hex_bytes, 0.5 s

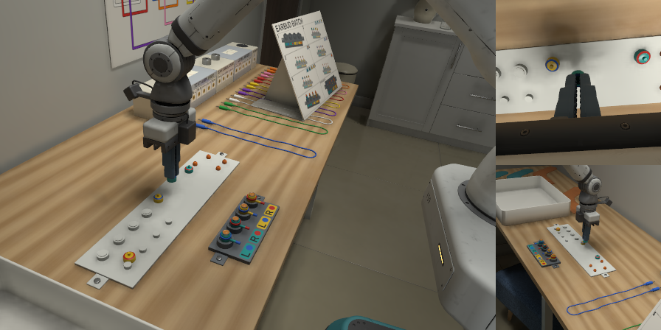R -114 405 613, 0 100 0, 37 0 93, 4. Base. Camera 464, 5 52 85, 100 -10 0

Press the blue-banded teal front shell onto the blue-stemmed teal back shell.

3965A474F800800800FFF800800800
